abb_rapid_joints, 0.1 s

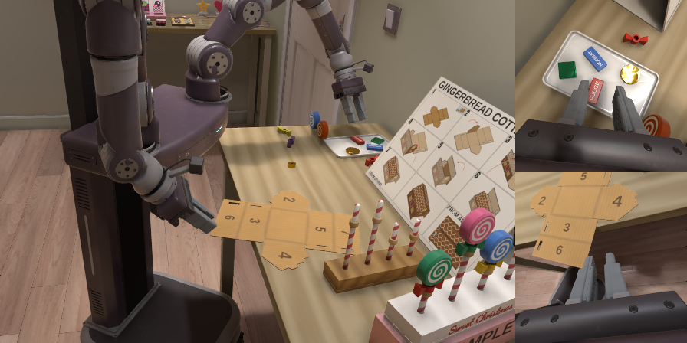R joints 57 12 33 134 77 43 13, 281 -253 81, 47 49 -73, 60 -79 -14, 16. L joints 50 37 15 91 53 45 56, 445 450 84, 48 -31 -82, -54 -84 1, 36. Torso joints 649. Base. Camera 633 -951 633, -30 82 -48, 93 37 6
T_ROB_R: MoveAbsJ [56.6,12.0,33.0,134.2,76.7,43.2,12.9], vmax, fine, tool0;
T_ROB_R: g_MoveTo 15.9;
T_ROB_L: MoveAbsJ [49.8,37.5,15.2,91.2,52.8,45.0,56.2], vmax, fine, tool0;
T_ROB_L: g_MoveTo 36.1;
Set_torso [648.8];
Set_base [0.0,0.0,0.0];

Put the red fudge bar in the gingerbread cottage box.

T_ROB_R: MoveAbsJ [56.6,12.0,33.1,134.2,76.8,43.1,12.9], vmax, fine, tool0;
T_ROB_L: MoveAbsJ [48.6,45.3,13.8,83.6,48.8,49.0,53.9], vmax, fine, tool0;
T_ROB_L: g_MoveTo 34.1;
Set_base [-0.1,-0.2,0.0];
